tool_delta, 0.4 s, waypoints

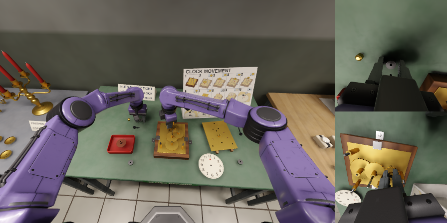R 7 604 414, 0 100 0, -28 0 96, 11. L -166 682 505, 0 100 0, 100 0 -6, 38. Base. Head 0 50. Camera 697, 0 77 64, 100 0 0

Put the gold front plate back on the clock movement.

R500500513500500500490 B500500500
